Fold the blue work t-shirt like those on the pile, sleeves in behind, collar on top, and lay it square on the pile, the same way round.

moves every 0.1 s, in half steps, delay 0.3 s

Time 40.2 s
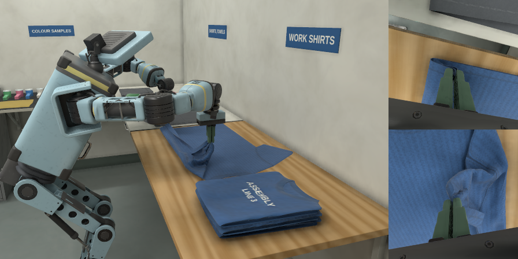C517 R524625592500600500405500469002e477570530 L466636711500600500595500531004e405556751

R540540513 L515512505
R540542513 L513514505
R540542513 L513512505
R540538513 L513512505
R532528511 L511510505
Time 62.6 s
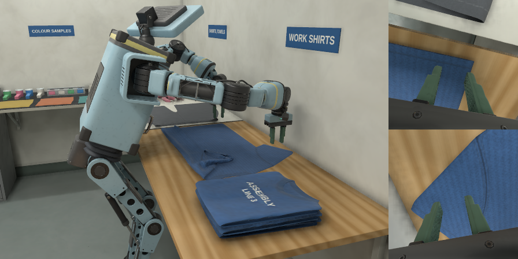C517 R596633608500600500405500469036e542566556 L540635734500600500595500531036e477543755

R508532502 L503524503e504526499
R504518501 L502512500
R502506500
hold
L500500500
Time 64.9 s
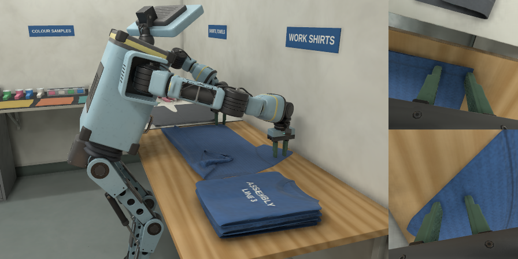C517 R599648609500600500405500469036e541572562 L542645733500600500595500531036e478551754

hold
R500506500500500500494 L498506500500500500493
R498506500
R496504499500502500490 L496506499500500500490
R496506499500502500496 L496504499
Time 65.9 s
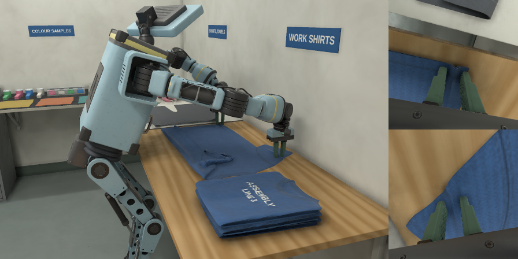C517 R598648608500600500405500469021e541572561 L541645733500600500595500531022e478551754

R495506497 L494506499
R495506497500500500497 L494506499500500502496
R495506497 L492506498
R495506497500500500497 L494506499500500500497
R495506497 L492504498
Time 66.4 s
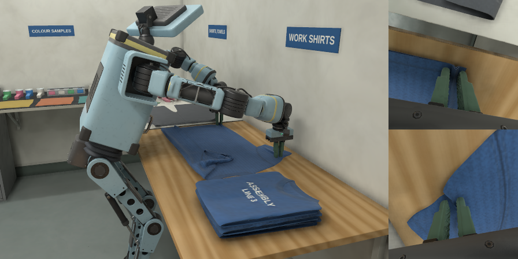C517 R597648608500600500405500469009e541572559 L540645732500600500595500531009e477550755

R495506497 L492506498
R493506496 L494506499
L494506499
R497506497 L496506499500500502490
hold
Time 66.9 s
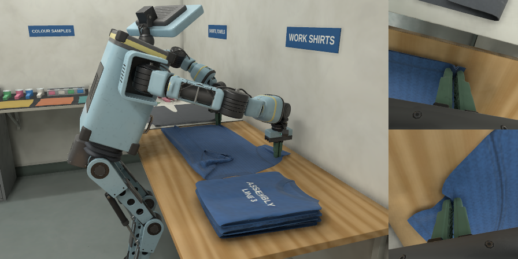C517 R596648608501600501405501469004e541572557 L539645732500600500595500531005e477550755

hold
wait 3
R493496496498500502500 L494500501500500500500
R485484493497500503500 L490492500
R474470490 L484484497
R464460488 L481478494
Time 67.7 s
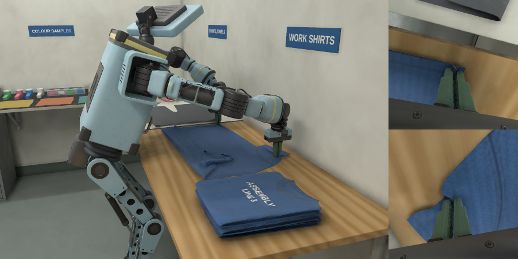C517 R595648608500600500405501469004e540572557 L538645732500600500595500531004e477550755

R458456485 L477478493
R458456486 L479478493
R458456486 L479478495
R458458486 L479478495
R458458486 L479478493
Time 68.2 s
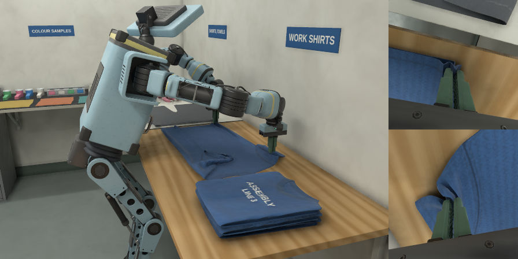C517 R587638605500600499405499469004e538567546 L534640731500600500595500531004e473545758

R458458486 L479478493
R458458486 L479478495
R458458486 L479478493
R458458486 L479478493
R458460486 L479480495e479490512
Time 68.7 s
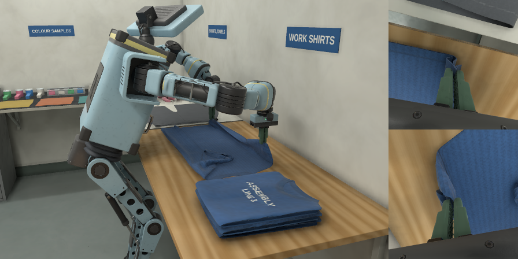C517 R576627601500600500405499469004e535562535 L528634729500600500595500531004e468540761

R460468487 L477484495e479498514
R462480487 L479490495e481498512
R464502488 L479502493500500500500e488500508
R471510491 L483504494e491494504
R471526491 L483512494
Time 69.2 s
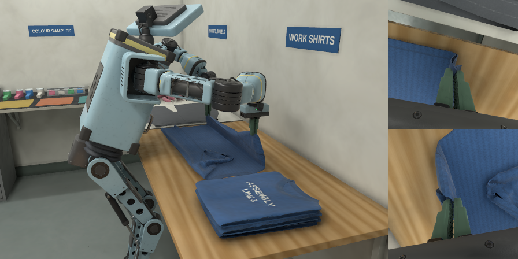C517 R565617597499600500405499469004e531559527 L522629727500600500595500531004e463538763

R473528492 L485514495
R474530490 L485516495
R473528492 L486512497
R473528492 L484514497
R475526492 L485514495
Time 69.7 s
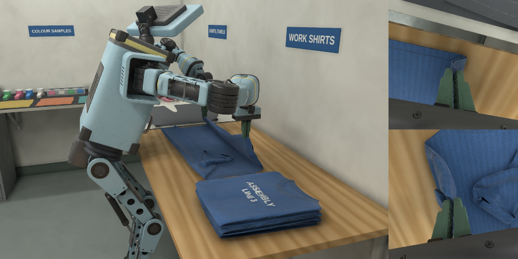C517 R557621595499600500405499469004e528560523 L517631726500600500595500531004e462538764

R475526492 L487514495
R473528492 L487512495
R474528490 L484512497
R474526490 L484514497
R473526492 L485514495
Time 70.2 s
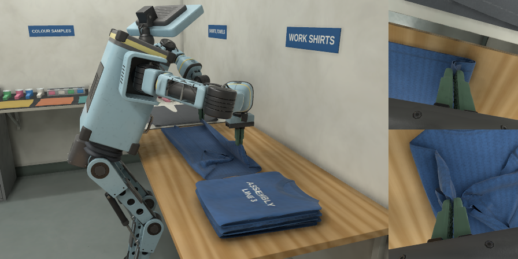C517 R550628593499600500405499469004e525563520 L513635725500600500595500531004e462539765

R475528492 L485514495
R473528492 L486514497
R473528492 L486514497
R473526492e494502492 L485512495
R475526492 L485512495
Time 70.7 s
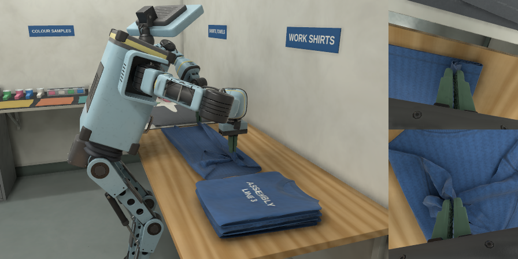C517 R543636590499600500405499469004e522565517 L509638723500600500595500531004e461541765

R475520492 L486510497
R475516492 L488506497
R476514490 L487506495
R477514493 L489506495
R485508495
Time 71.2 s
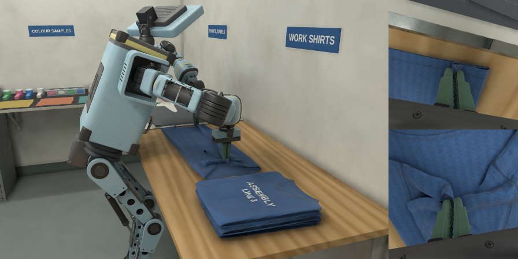C517 R536642588499600500405499469004e520567515 L506642722500600500595500531004e460542766

hold
hold
R500502500
hold
hold
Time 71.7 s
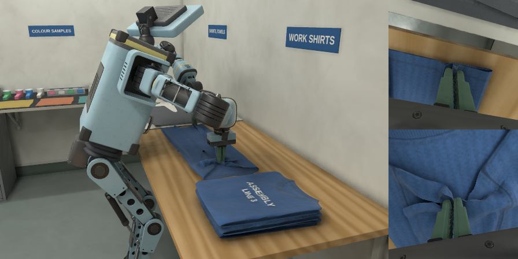C517 R532644587499600500405499469005e518567514 L504642722500600500595500531004e460543766

hold
R500502500
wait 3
R500500500500500500512 L498500500500500500512
R500500500500500498522 L498498500498500500522
R500496500 L498496500
R500494500500500500504 L496494499500500500504
R500492500 L492494498
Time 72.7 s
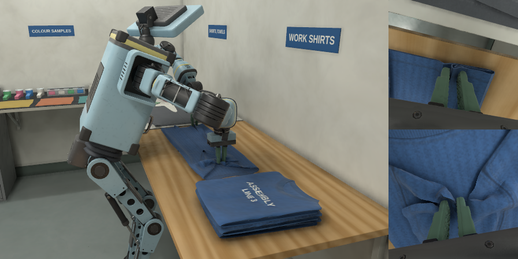C517 R532644587500600500405500469026e518567514 L504642722500600500595500531026e459543766

R500490500 L489496495
R500486500 L479498493
R500482500 L471500491
R500476500 L468498489
R500470500500500500503 L468494489500500500503e479502512
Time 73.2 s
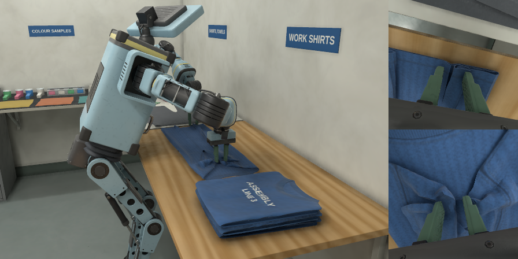C517 R532642587500600500405500469030e518566513 L501641721500600500595500531030e458542767

R500464500 L470484489
R500460500498498500505 L473474492500500500503
R500458500498490500500 L480458496500506500500
R502456502500482500500 L485448501500514500500
R506452508500474500500 L488440508500520500500
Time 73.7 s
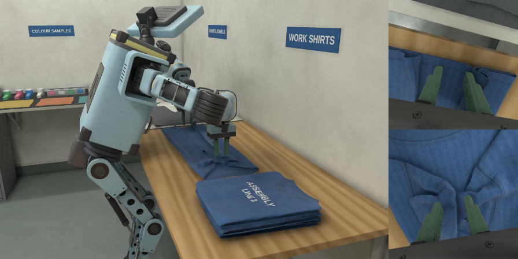C517 R532633587500600500405500469036e518564512 L493638718500600500595500531036e453541769

R511448513500470500500e512476509 L487434513500520500500
R518446520500468500500 L483432523500522500500
R523446526500466500500 L478434532500524500500e423492516
R531448536498464500500 L474438543500526502500e412512517
R539448544498464500500 L474440554500526502500e404518515
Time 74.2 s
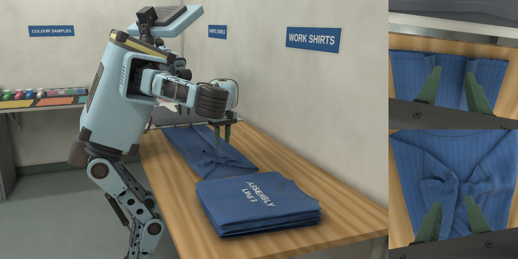C517 R535620589500600500415500448036e520558514 L488621721501600500599499515036e440534772

R546452551500464500500 L471448563500524500500e404532509
R549458554500464500500 L468456569500524500500e407550504
R554462561500466500500 L466462577500524500500
R557468564500468500500 L467468583502524500500
R557474564500470500500 L470476581502520500500
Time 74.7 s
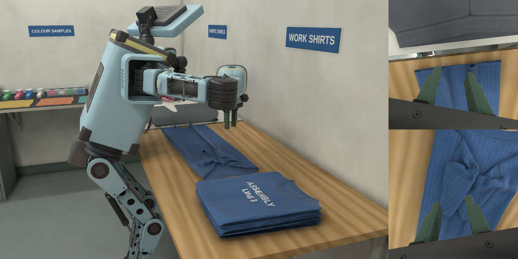C517 R545607601500600500437500422036e530554526 L481606735500600499600500492036e414541775

R554478561500474498500 L470482577502518502500
R546484551500480498500 L475488566502514502500
R534488538500484498500 L480492551502510500500
R520494519 L490496528502506500500
R507498506
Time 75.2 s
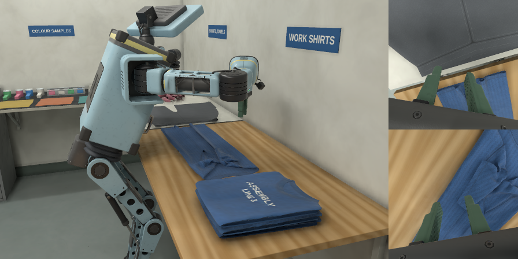C517 R559600618500600500459500409036e539552544 L473600755500600499596500473036e398558772

R500500500500500500500
hold
hold
hold
L500502500
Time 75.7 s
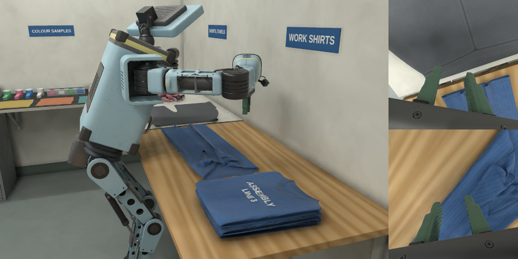C517 R562599620500600500463500407036e540552547 L471599759500600500596500471036e396560772

L498506498498498500500
L499508496496498499500
L499510494494498499500
L499514494494496499500e495518497
L500518490494496499500e499528496
L503518488493496496500e499530494
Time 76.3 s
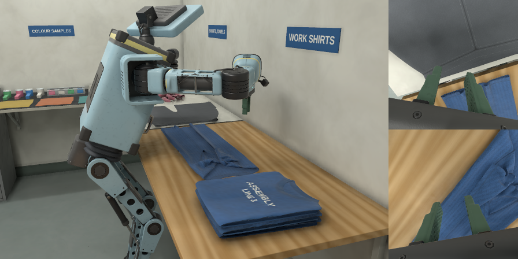C517 R562599620500600500463500407036e540552547 L471601758500600497596499472036e396561771

L503518484491498496500e497528493
L504524480490498498500e501530494
R500502500 L510526476488498497500e503534495
L513526470486498497500e508538494
L516526467487500495500e508542492
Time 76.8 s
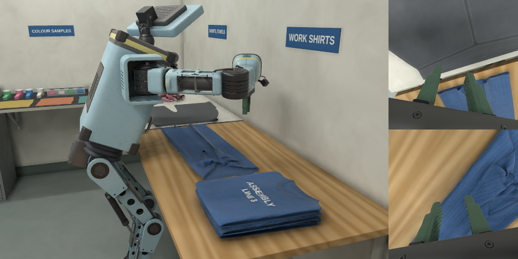C517 R562599620500600500463500407036e540552547 L472606755503599490597495475036e395569770

L521526462487502495500e514544491
L525526454485502495500e523546491
L530524447485504495500e527548490
L533522442483506494500e535548489
L537516436483508494500e541546489
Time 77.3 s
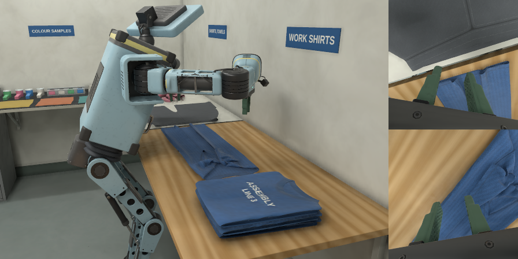C517 R562599620500600500463500407036e540552547 L477613745506597478596488476036e399579768

L539516429485512495500
L544510424485514493500
L545506420487516493500e560538489
L543502417489518493500e566530488
L540496413489520493500e571524487
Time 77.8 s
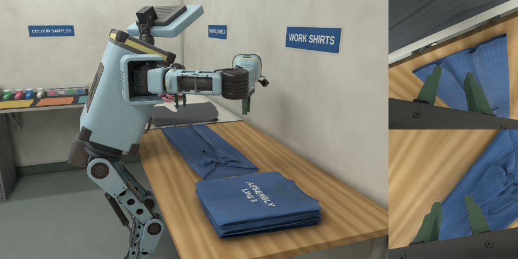C517 R562599620500600500463500407036e540552547 L487618727508593463593480470036e410592765

L539492410491522494500e577520486
L534490411494524492500e579512487
L530488412495526493500e581504485
L524486413499526494500e581496485
L519486416501526494500e584488484
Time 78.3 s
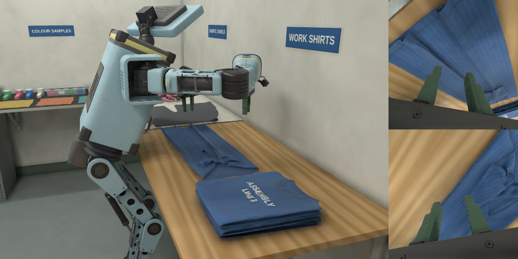C517 R562600620500600499463500407036e540552547 L497617704505589455584472454036e431598762

L514488421506526493500e582482483
L510490428508526494500e580476483
L504490435510526494500e576470482
L501492443512526494500e572466481
L497496450514526493500e568460480
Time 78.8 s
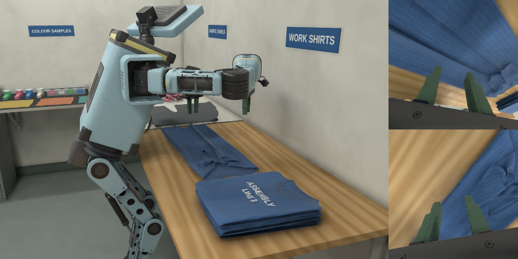C517 R562600620500600500463500407036e540552547 L502614683499591458569470434036e453594757

L495500458516524493500e562456481
L493500466515520495500e558456480
L494502472515518495500e551454481
L494506480517518496500e548454480
L497506487518516494500e541454481
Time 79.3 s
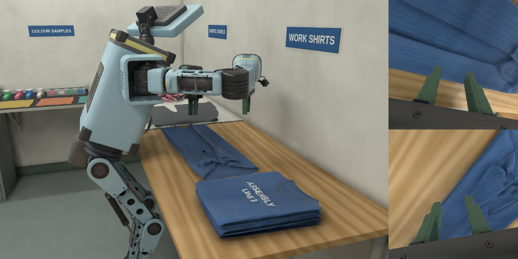C517 R562599620500600500463500407036e540552547 L502613670496596471551477417036e471583752

L495508493517514496500e537458482
L495506497515512495500e531458482
L496506499515510495500e526462485
L498506502513510497500e522464484
L499506504513508497500
